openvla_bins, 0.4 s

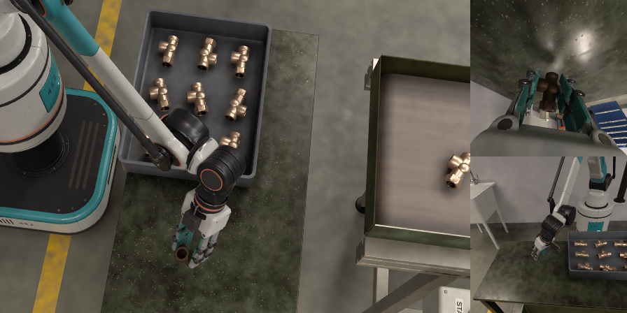R -93 195 1437, -27 68 69, 68 64 -36, 41. Camera 1475, 6 -37 -93

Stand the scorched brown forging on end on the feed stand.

126 131 137 117 79 118 66
